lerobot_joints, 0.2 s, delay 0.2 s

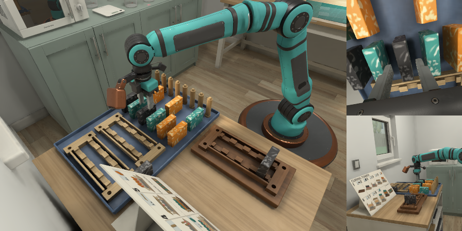R joints 28 23 76 0 81 -32, 792 -393 897, 0 0 -100, -6 100 0, 42. Camera 1153 128 1436, -50 -51 -70, -71 71 -1
{"j1.pos": 28.2, "j2.pos": 23.4, "j3.pos": 75.6, "j4.pos": -0.1, "j5.pos": 80.7, "j6.pos": -31.6, "grip.pos": 38}

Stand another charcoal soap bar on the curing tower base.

{"j1.pos": 28.2, "j2.pos": 23.9, "j3.pos": 79.0, "j4.pos": -0.1, "j5.pos": 77.0, "j6.pos": -31.5, "grip.pos": 38}
